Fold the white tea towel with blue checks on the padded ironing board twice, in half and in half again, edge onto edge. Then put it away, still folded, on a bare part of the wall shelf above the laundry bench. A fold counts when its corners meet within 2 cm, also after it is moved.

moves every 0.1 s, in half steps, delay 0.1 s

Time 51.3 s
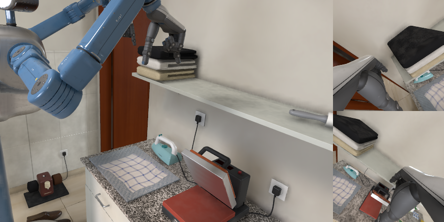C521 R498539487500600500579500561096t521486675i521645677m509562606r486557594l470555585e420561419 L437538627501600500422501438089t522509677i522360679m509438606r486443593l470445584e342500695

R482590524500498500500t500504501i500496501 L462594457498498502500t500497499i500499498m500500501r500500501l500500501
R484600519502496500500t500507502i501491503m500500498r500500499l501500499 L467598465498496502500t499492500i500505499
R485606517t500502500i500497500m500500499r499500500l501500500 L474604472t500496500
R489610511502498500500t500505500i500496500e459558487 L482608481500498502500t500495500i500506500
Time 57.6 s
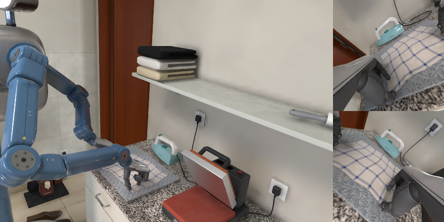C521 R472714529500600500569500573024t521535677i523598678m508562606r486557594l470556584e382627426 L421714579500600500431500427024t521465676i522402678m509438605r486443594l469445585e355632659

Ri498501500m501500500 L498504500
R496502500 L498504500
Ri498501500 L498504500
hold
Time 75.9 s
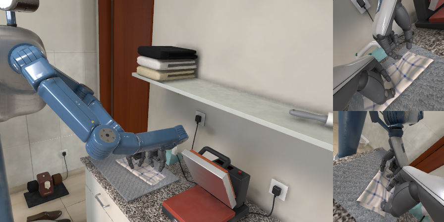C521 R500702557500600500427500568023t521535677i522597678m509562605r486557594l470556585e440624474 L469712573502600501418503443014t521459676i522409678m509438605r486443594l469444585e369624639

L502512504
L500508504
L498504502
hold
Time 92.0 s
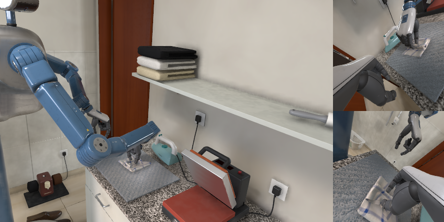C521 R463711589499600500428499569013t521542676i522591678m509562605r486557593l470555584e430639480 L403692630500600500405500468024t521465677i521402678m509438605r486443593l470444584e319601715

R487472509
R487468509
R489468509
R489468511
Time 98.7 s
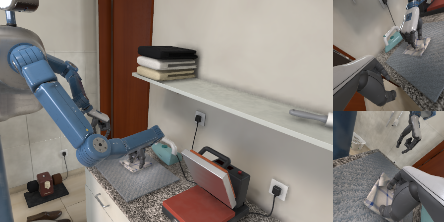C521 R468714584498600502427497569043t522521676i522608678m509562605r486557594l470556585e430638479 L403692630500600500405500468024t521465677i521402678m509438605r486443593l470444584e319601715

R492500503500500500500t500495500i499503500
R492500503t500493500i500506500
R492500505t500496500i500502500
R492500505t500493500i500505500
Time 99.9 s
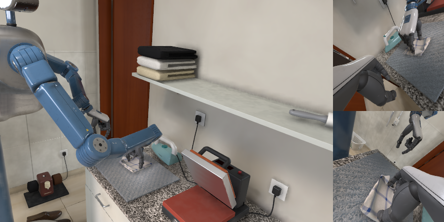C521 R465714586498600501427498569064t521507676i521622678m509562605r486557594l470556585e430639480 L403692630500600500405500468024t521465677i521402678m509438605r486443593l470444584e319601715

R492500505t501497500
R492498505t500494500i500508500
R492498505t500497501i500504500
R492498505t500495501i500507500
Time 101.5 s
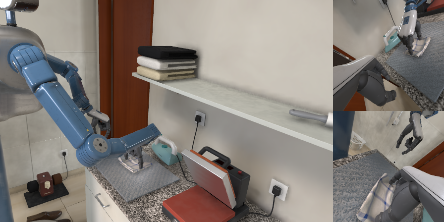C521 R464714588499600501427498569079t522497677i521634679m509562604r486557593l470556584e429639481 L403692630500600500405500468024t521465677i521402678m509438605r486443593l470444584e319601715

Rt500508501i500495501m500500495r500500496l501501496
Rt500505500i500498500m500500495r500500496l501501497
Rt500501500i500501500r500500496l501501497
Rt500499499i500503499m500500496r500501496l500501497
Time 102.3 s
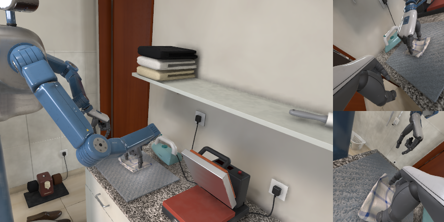C521 R463714588499600501427498569073t521503677i521631679m509562594r486558584l470558576e429639481 L403692630500600500405500468024t521465677i521402678m509438605r486443593l470444584e319601715

R498488500t500499500m500500504r500500503
R496478500500500500500i500502499m500500509r500499508l501498507
R496468500500500498500t500501499i500499499
R496462502498500498500t500503499i500498499
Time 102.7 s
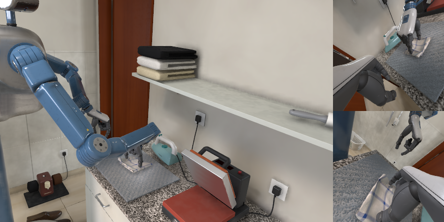C521 R463712588499600501427498569074t521502677i521632678m509562602r486557591l470556582e430638480 L403692630500600500405500468024t521465677i521402678m509438605r486443593l470444584e319601715

R495462506t500506500i500494500
R489464513t500506500i500494500
R483470517t500508500i500492500
R482474522t500510500i500491500
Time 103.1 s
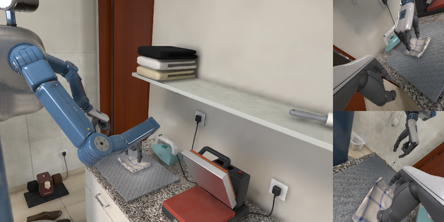C521 R462705590500600500427500569065t521508676i521626678m509562605r486557594l470555585e431637479 L403692630500600500405500468024t521465677i521402678m509438605r486443593l470444584e319601715

R484478519t500511500i500490500
R485482515t500511500i500489500
R491488509t500510500i500489500
R494496504t500510500i500489500
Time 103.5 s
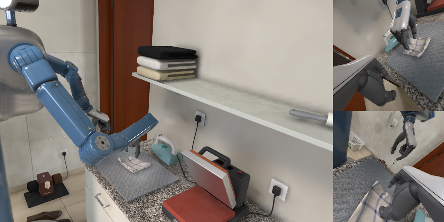C521 R459701593499600500427500569046t521521676i521613678m509562605r486557594l470555585e432637481 L403692630500600500405500468024t521465677i521402678m509438605r486443593l470444584e319601715

Rt500501500i500498500
Rt500505499i500494499m500500498r500500498l500501498
Rt500499500i500498500m500500501r500500501l500501500
Rt500503500i500497500r500500501
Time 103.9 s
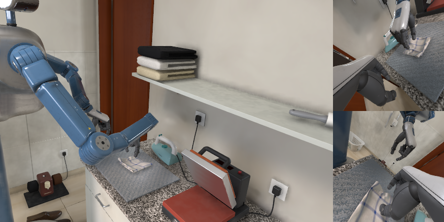C521 R459701594499600500427499569035t521527676i521605678m509562604r486557593l470556584e432637481 L403692630500600500405500468024t521465677i521402678m509438605r486443593l470444584e319601715

Rt500503500i500497500m500500501r500500501
R503500494t500500501i500500501l501499500
R511504487t500500501i500499500
R522508480t500500501i500501500
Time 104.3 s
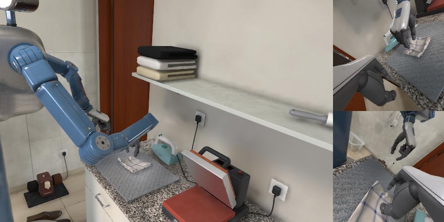C521 R460701593499600500427499569033t521528677i521604678m509562605r486557594l470556584e432637481 L403692630500600500405500468024t521465677i521402678m509438605r486443593l470444584e319601715

R528512476502500502500t500501500
R534514471
R534516469
R530520475500500500500
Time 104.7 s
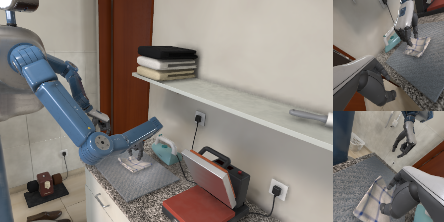C521 R468705587498600501427498569033t521529677i522604678m509562605r486557594l470555584e432635479 L403692630500600500405500468024t521465677i521402678m509438605r486443593l470444584e319601715

R522526480500500500500
R513528489
R505524494
R500518498
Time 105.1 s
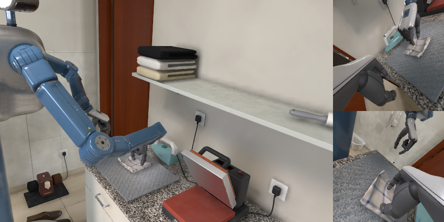C521 R471710584497600502427497569033t521529677i522604678m509562605r486557594l470555584e432636480 L403692630500600500405500468024t521465677i521402678m509438605r486443593l470444584e319601715

R498512498
R498508498
R498506498
R500502496
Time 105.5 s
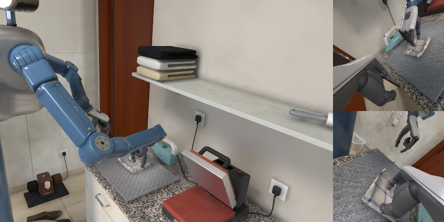C521 R472713584498600501427497569033t521529677i522604678m509562605r486557594l470555584e432637481 L403692630500600500405500468024t521465677i521402678m509438605r486443593l470444584e319601715

R504500496
R505498494
R503498494
R503498494
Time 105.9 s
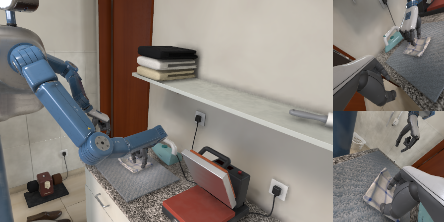C521 R473714583498600501427497569033t521529677i522604678m509562605r486557594l470555584e432637481 L403692630500600500405500468024t521465677i521402678m509438605r486443593l470444584e319601715

R503496494
R502494496
R498492498
R496484502
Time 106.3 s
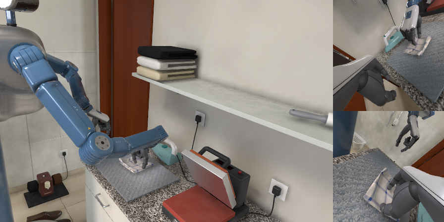C521 R474713581498600501427497569033t521529677i522604678m509562605r486557594l470555584e432636480 L403692630500600500405500468024t521465677i521402678m509438605r486443593l470444584e319601715

R494472502
R489462509
R479458514
R468468525
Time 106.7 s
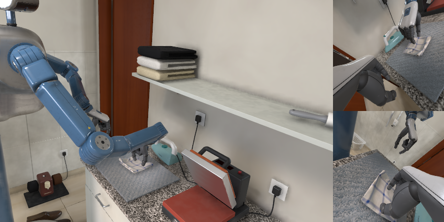C521 R473708583498600501427498569033t521529677i522604678m509562605r486557594l470555584e433635479 L403692630500600500405500468024t521465677i521402678m509438605r486443593l470444584e319601715

R459480532498500498500
R453492536
R455492536498500498500
R461494531
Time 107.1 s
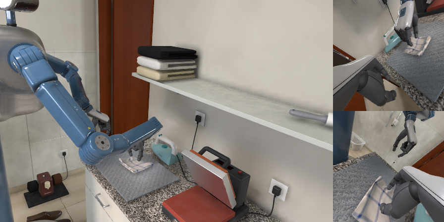C521 R465705589499600500427499569033t521529677i522604678m509562605r486557594l470555584e432636480 L403692630500600500405500468024t521465677i521402678m509438605r486443593l470444584e319601715

R470494523500500498500
R479496512
hold
R496498500
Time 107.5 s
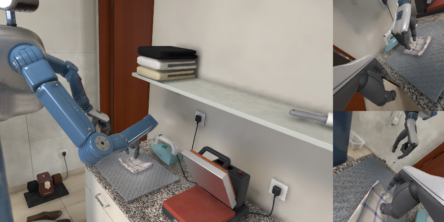C521 R460704593500600499427501569033t521529677i522604678m509562605r486557594l470555584e431638481 L403692630500600500405500468024t521465677i521402678m509438605r486443593l470444584e319601715

hold
hold
hold
R506502496t500497500i500503500
R513508491
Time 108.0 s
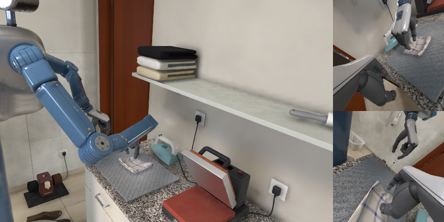C521 R460704593500600500427500569033t521529677i522604678m509562605r486557594l470555584e431638481 L403692630500600500405500468024t521465677i521402678m509438605r486443593l470444584e319601715

R511516491
R502522498
R496524500
R496522500
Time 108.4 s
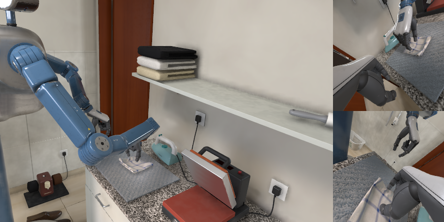C521 R462708592500600500427500569037t521526677i522607678m509562605r486557594l470555584e431638482 L403692630500600500405500468024t521465677i521402678m509438605r486443593l470444584e319601715

R496520500
R496518500
R498514500
R498510500
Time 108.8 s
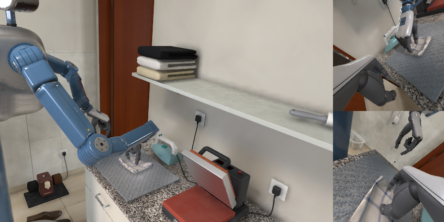C521 R462713592500600500427500569037t521526677i522607678m509562605r486557594l470555584e430639483 L403692630500600500405500468024t521465677i521402678m509438605r486443593l470444584e319601715

hold
hold
hold
hold
R498500500
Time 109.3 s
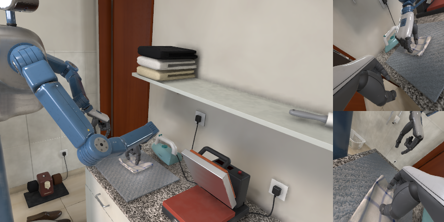C521 R462714592500600500427500569037t521526677i522606678m509562605r486557594l470555584e430640483 L403692630500600500405500468024t521465677i521402678m509438605r486443593l470444584e319601715

R498502500i499501500
R498504500
hold
Ri500502501
hold
R498504500
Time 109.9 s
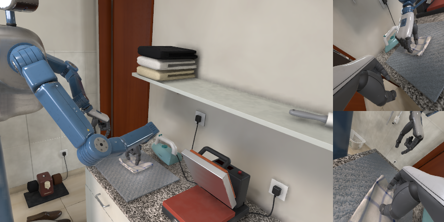C521 R462714592500600500427500569037t521526677i521606678m509562605r486557594l470555584e430640483 L403692630500600500405500468024t521465677i521402678m509438605r486443593l470444584e319601715

R496506500
hold
Rt500499499
Ri500503500
hold
Ri499504500
Ri499500500
R496504500496500496500t500506500i500494499m500500499r500500499l500501499
Rt500512499i501488498m500500495r500500496l500501497
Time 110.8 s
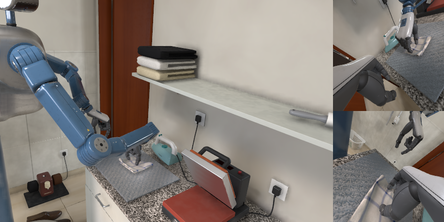C521 R462714592499600500427499569037t521525676i521606678m509562605r486557594l470555584e429640483 L403692630500600500405500468024t521465677i521402678m509438605r486443593l470444584e319601715

Rt501519498i502482497l501501496
Rt501517497i502483497m500500495r500500496
R498504498t501513498i501487498m500500496r500500496l501501496
R498504498t501509499i501491499m500500496r500500496
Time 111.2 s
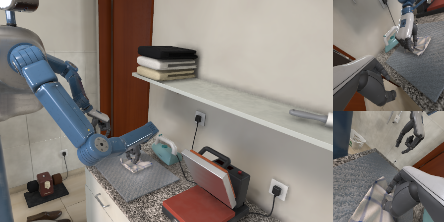C521 R462715592500600499427501569010t522544674i523588675m509562599r486557589l470556580e430640484 L403692630500600500405500468024t521465677i521402678m509438605r486443593l470444584e319601715

Rt500502500i500497500m500500496r500501496l500501497
R498504498t500501501i500498501m500500496r500501496l500501497
Rt499498501i499501502m500500496r500501496l500501497
Rt499498501i499502502m500500496r500501496l500501497
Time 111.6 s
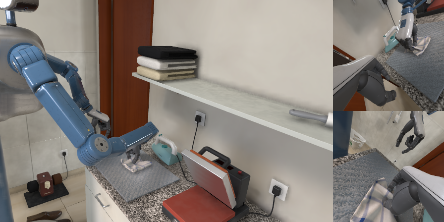C521 R462715592501600499427501569003t522549674i523583675m509562594r486558584l470558576e430640484 L403692630500600500405500468024t521465677i521402678m509438605r486443593l470444584e319601715

R500506498i499503502m500501497l500501497
Rt500498501m500501499r499501499l500500499
R498506498500502500500t500496502i499506502m499500506r499500504l501498503
Ri499507502m499499515r500499513l501497511
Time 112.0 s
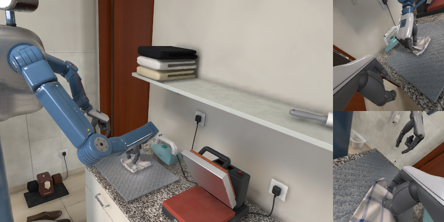C521 R462715592500600499427501569005t522546675i523583676m510563591r486558581l469559573e430640484 L403692630500600500405500468024t521465677i521402678m509438605r486443593l470444584e319601715

Rt500502500i499503501m499499512r500499510l501498509
R498506500t501508498i500497500m500500503r500500503l500500503
Rt501514496i501491498m500500495r500500496l501501496
R498504500t501515496i501489497r500500496l501501496
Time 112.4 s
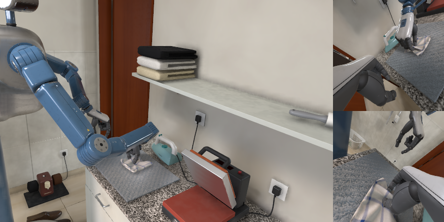C521 R462715592500600499428500569001t522549675i523582676m509562602r486558591l470556582e429640484 L403692630500600500405500468024t521465677i521402678m509438605r486443593l470444584e319601715

Ri501491497m500500496r500500496l501501497
R498504496t500508498i501492498m500500496r500501496l500501497
Rt501509498m500500496r500501496l500501497
R498504498500500500500i502491497m500500496r500501496l500501497
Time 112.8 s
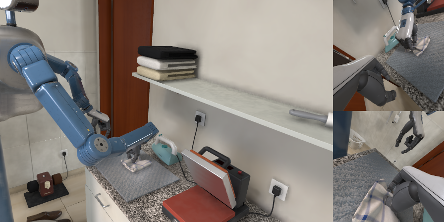C521 R462715592500600499428500569000t522555674i523579676m509562595r486558585l470558576e429640483 L403692630500600500405500468024t521465677i521402678m509438605r486443593l470444584e319601715

R498506498t501510497i502490497m500500496r500501496l500501497
Rt501511497i502489497m500501496l500501497
Rr499501497
Rm500502498r499502498
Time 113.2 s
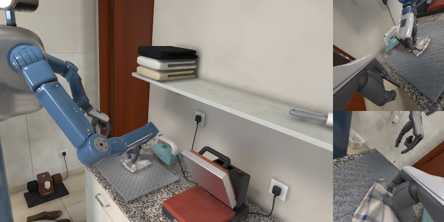C521 R462715592500600500428500569000t522555674i524578676m509562591r486559581l469559573e429640484 L403692630500600500405500468024t521465677i521402678m509438605r486443593l470444584e319601715

Rt501512496i502488496
R498506498t501513496m500501499r500502499
R498506498500500500500
Ri502487495
hold
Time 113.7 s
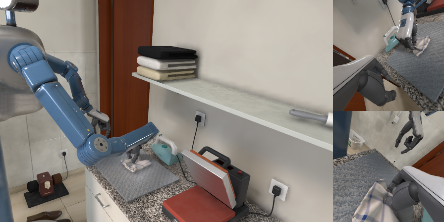C521 R462715592499600500428499569000t522556675i524578676m509564589r486561579l469559572e429640484 L403692630500600500405500468024t521465677i521402678m509438605r486443593l470444584e319601715

hold
R498498496t500511496i501488496
R500488496t500510497i501490497
R500474496t500509497
R502460496
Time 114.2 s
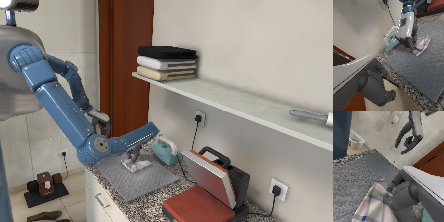C521 R462714592500600500428500569000t522556675i523578677m509564589r486561579l469559572e430640483 L403692630500600500405500468024t521465677i521402678m509438605r486443593l470444584e319601715

R501448494i501491497
R503442494t501509498
R504442496
R504452496t501508498
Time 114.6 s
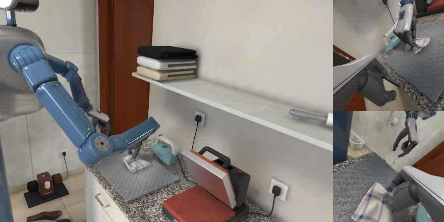C521 R463704591500600500428500569000t522556675i523578677m509564589r486561579l469559572e432637480 L403692630500600500405500468024t521465677i521402678m509438605r486443593l470444584e319601715

R500472498t501509497
hold
R496498500
hold
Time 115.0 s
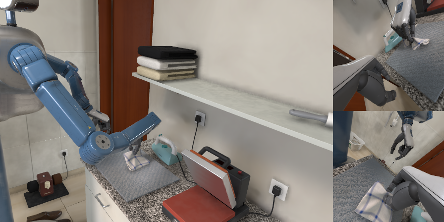C521 R464698590500600500428500569000t522556675i523579677m509564589r486561579l469559572e433635479 L403692630500600500405500468024t521465677i521402678m509438605r486443593l470444584e319601715

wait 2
R497486492500504500500
R496472482500510500500
R495456470500518500500
R493446460500524500500
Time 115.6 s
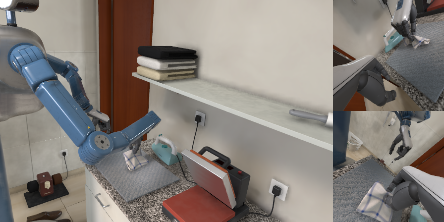C521 R464695588500600500431500572000t522556675i523579677m509564589r486561579l469559572e433634476 L403692630500600500405500468024t521465677i521402678m509438605r486443593l470444584e319601715

R494432450500530500500
R493422444500534500500
R497414442500536500500
R499412444500536500500
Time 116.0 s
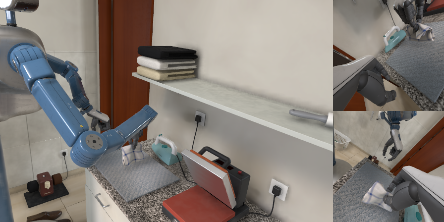C521 R463680577500600500449500586000t521556675i523579677m509564589r486561579l469559572e430626461 L403692630500600500405500468024t521465677i521402678m509438605r486443593l470444584e319601715

R503412446500538502500
R508410447498538502500
R514408451498536500500
R518406452498536500500e493426442
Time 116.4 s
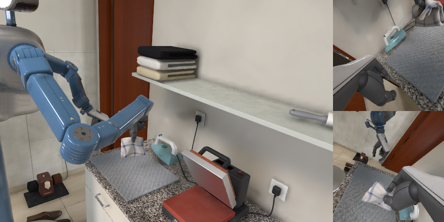C521 R464662566500600500474500596000t521556675i523579677m509564589r486561579l469559572e428612443 L403692630500600500405500468024t521465677i521402678m509438605r486443593l470444584e319601715

R520404454500536502500e492428449
R524402454500536502500e490432457
R527400458498536500500e491444467
R527400460498534500500e490466479
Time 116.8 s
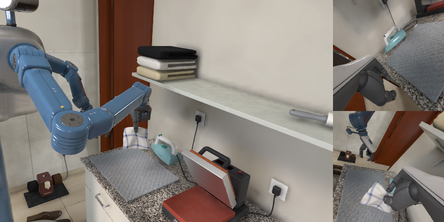C521 R469642557500600500499500600000t521556675i523579677m509564589r486561579l469559572e425595431 L403692630500600500405500468024t521465677i521402678m509438605r486443593l470444584e319601715

R527400462498534500500e493482487
R527398464498532500500
R527398464496530500500
R525396466496528500500
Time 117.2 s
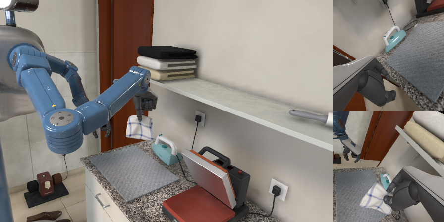C521 R475621549500600501523499597000t521556675i523579677m509564589r486561579l469559572e422592427 L403692630500600500405500468024t521465677i521402678m509438605r486443593l470444584e319601715

R523396468498526500500
R524394470498526500500
R522394470498524500500
R522392470498522500500
